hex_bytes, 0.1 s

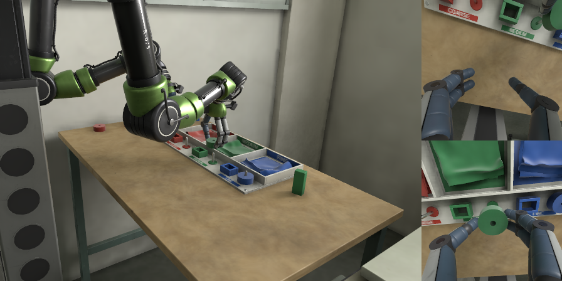R 26 423 1116, 0 100 0, 59 0 -80, 42, tips 0 -29 145, 12 29 147, -12 30 147. L -137 377 1106, 1 100 0, 72 -1 -69, 59, tips 0 39 146, 12 -38 147, -12 -37 146. Base. Camera 513, 1 35 93, 100 -4 0

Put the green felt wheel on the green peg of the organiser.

8018048247EB8107F2C95800800800800800800800800800800800800800800800867800800800800800800800800800800800800
